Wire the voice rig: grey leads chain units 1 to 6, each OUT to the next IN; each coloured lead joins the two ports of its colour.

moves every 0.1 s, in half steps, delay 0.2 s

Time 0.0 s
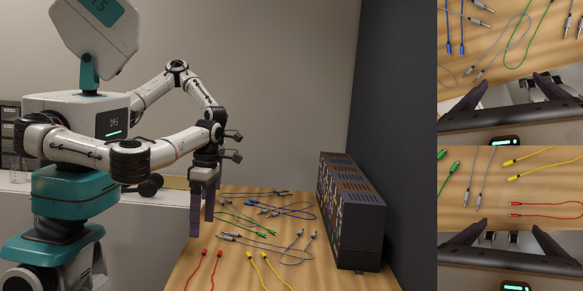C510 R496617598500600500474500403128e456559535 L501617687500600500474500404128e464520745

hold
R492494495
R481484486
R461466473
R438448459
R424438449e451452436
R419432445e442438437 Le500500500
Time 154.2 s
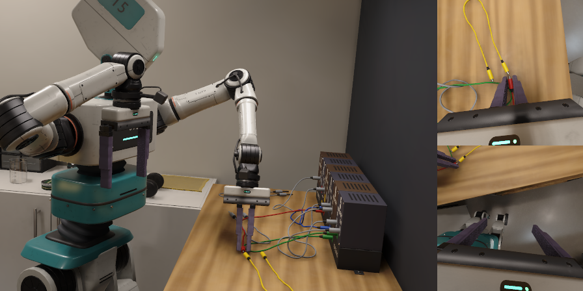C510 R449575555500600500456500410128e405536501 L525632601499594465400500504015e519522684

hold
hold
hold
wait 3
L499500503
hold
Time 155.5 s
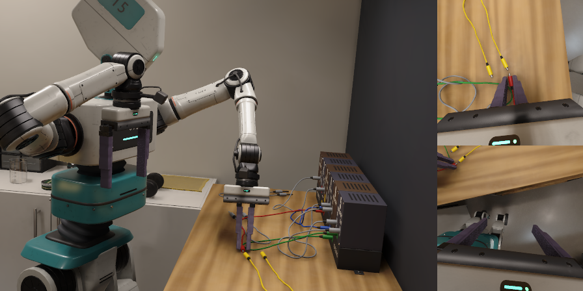C510 R449575555500600500456500410128e405536501 L525632604499594465400500504015e518522685

L500500500
hold
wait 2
L500500500500500500485
hold
hold
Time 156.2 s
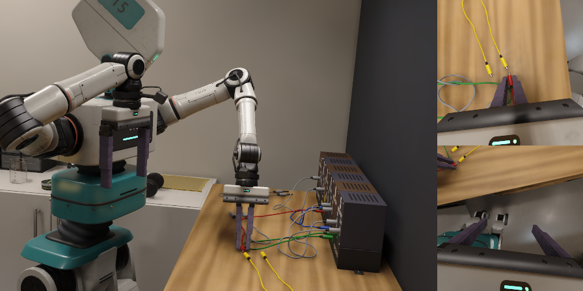C510 R449575555500600500456500410128e405536501 L525632604499594466400500504015e518522686

hold
hold
hold
L505484504500510500500
L511464510500522500500
L520438523500540500500
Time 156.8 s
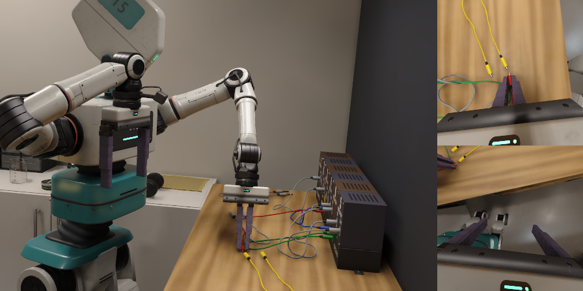C510 R449575555500600500456500410128e405536501 L525632604499594466400500505010e519523687

L527418535500558500500
L532422549501572502500
L535440561501582502500
L536464567500586500500
L537480571500588500500
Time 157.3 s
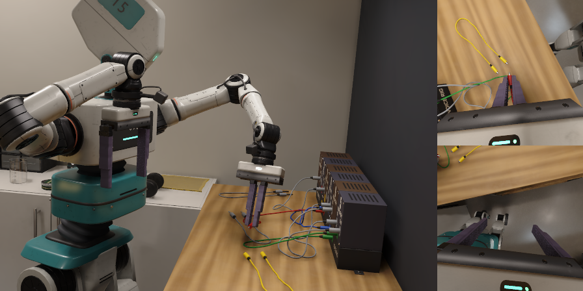C510 R449575555500600500456500410128e405536501 L532613613482594471415500553010e519529701

L536490574502588499500
L536494574502586499500
L536494574502586499500
L536494574502588499500e504500476
L536492574502588499500
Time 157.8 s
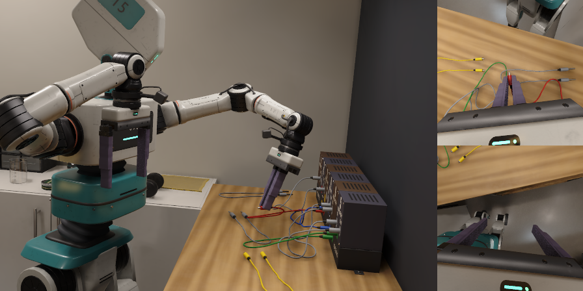C510 R449575555500600500456500410128e405536501 L543608633466594493481501598010e522535698

L535492572502588499500
L535492572500586500500
L536492574500586500500
L536492574500586500500
L536492574500588500500e488488536
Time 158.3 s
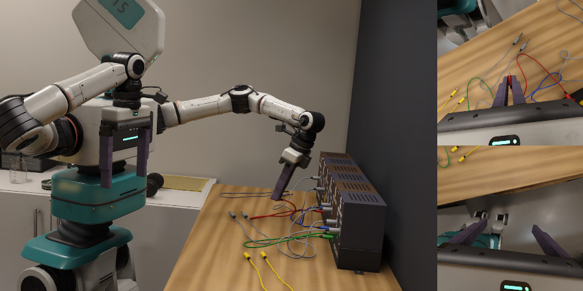C510 R449575555500600500456500410128e405536501 L553606654472594520560500580010e522535697

L536492574500588500500e482486550
L536492574500586500500
L536494574500586500500
L536494574500586500500
L537492571500586500500
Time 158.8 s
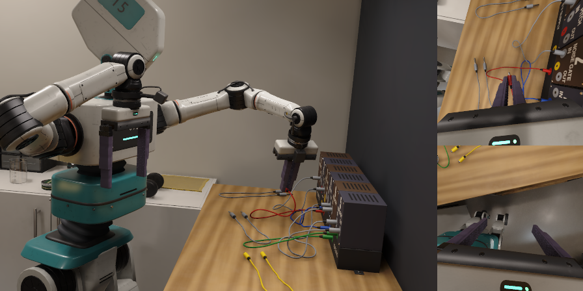C510 R449575555500600500456500410128e405536501 L563604674497594534600500510010e517533712

L535492572501586502500
L536492574501586502500
L536492574500586500500e444528579
L535494572502586499500e441534574
L535494572502586499500e447540561
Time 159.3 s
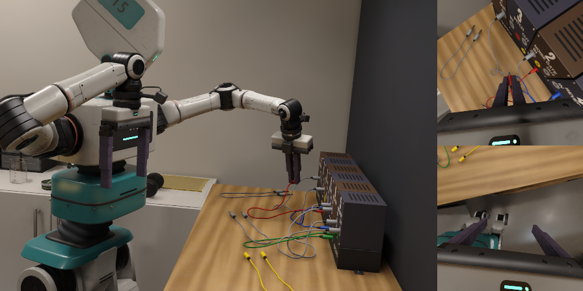C510 R449575555500600500456500410128e405536501 L574602695522594525575500434010e505539734

L540500572501584502500
L542512568501580502500
L545536552502566499500
L548560533501546497500
L537558516502526499500
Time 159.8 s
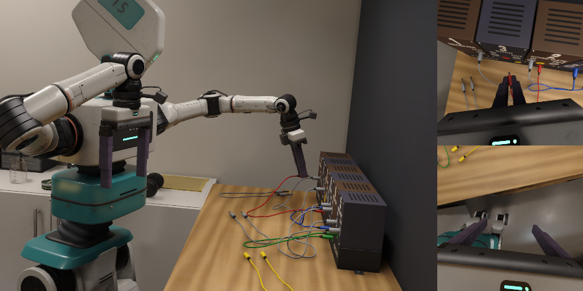C510 R449575555500600500456500410128e405536501 L585603714533594501507499400010e495548745

L521540503
L508518497502502499500
hold
hold
L500502500
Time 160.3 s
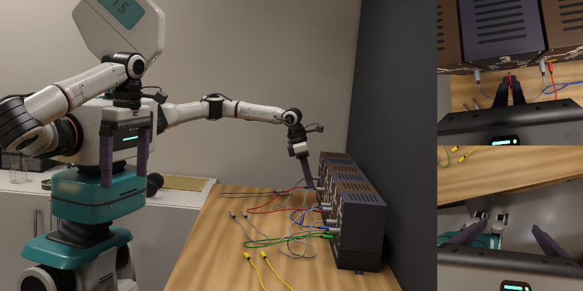C510 R449575555500600500456500410128e405536501 L592614717534594496490500400010e498549743

hold
hold
hold
L511498498
L519498497501502502500
L521500496
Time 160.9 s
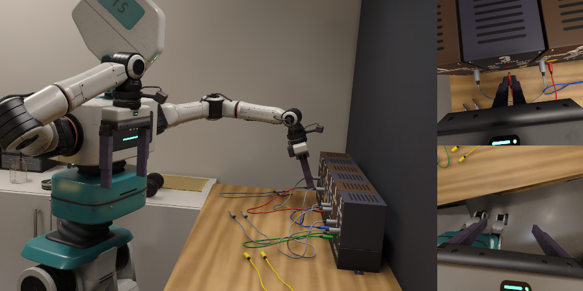C510 R449575555500600500456500410128e405536501 L592614717534594496490500400010e498548743

L519500497
L519500497
L524498496
L531500496
L534500497
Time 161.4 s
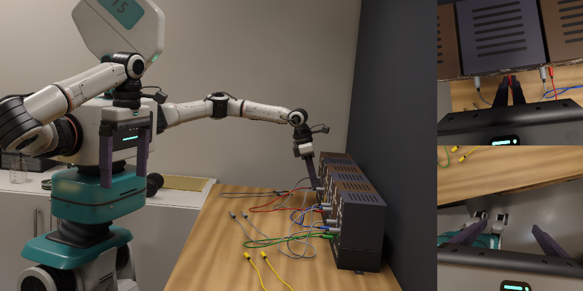C510 R449575555500600500456500410128e405536501 L596614716532595497489500401010e503546738

L529500498
hold
L528500496
hold
L527500497
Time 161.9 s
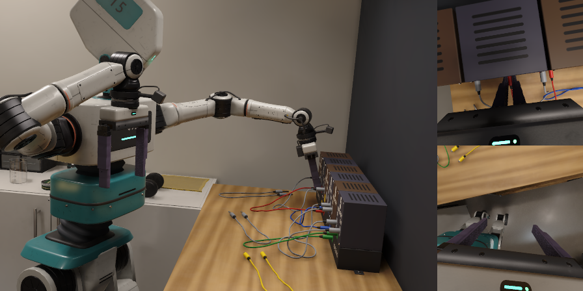C510 R449575555500600500456500410128e405536501 L598614716530595497489500401010e506546735

L513500498
L500500500
L497498499498500494500
hold
hold
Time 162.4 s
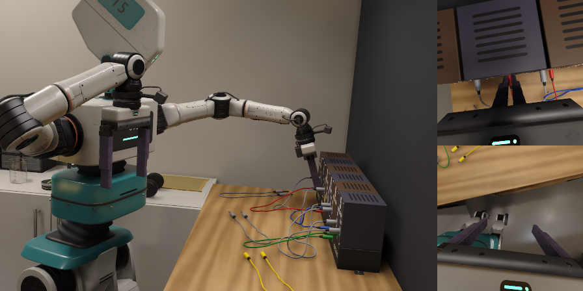C510 R450575555500600500456500410128e405536501 L598614716533594497489500401010e503547738

L499498498500500500511
hold
L497498499
hold
L497498502
L489488502
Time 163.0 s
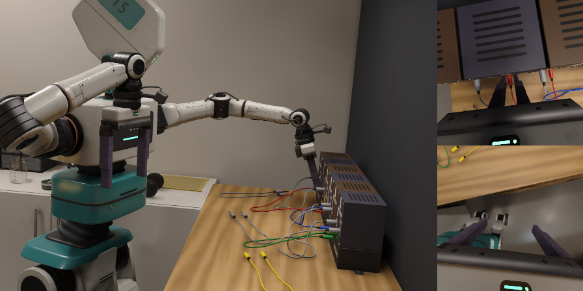C510 R449575554500600500456500410128e405536501 L597614716533594497489500401021e503547738

L476470499500498500500
L452448488500492500500
L434436472500484500500
L434456438500468500500
L442484404498456501500e511480488
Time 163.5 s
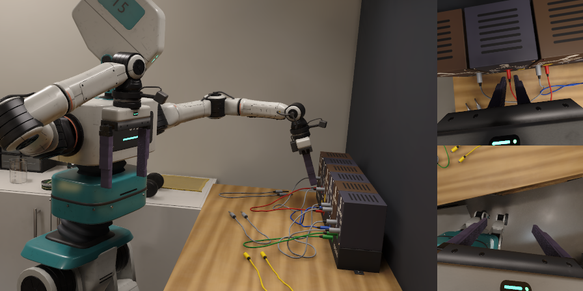C510 R449575555500600500456500410128e405536501 L589605714533594498494500400021e496548744

L451502384498450501500e535464465
L453510380501448502500e550458446
L454516382501448502500e558456429
L456514381498448501500e560456413
L456514381497448499500e559460400
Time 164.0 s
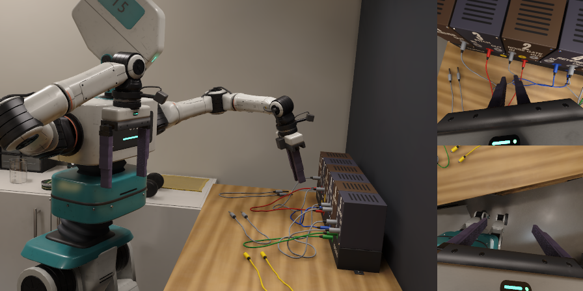C510 R449575555500600500456500410128e405536501 L574603687531594513536501407021e506539733

L456514381497448499500e555468390
L457514380497448499500e548476380
L457514382498448501500e540484374
L457512382500450500500
L457512380499450498500
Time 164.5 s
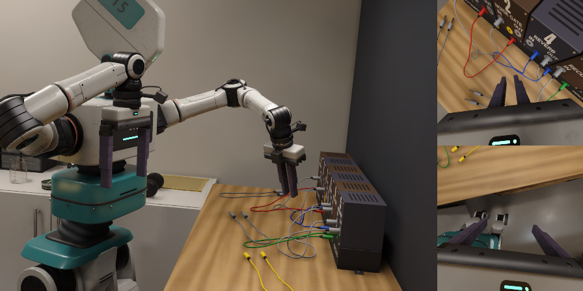C510 R449575555500600500456500410128e405536501 L562607654522594526576500435021e520531701

L457512380499448498500
L457514382497448499500
L457514382497450499500
L457512382499452498500
L460512390499454498500
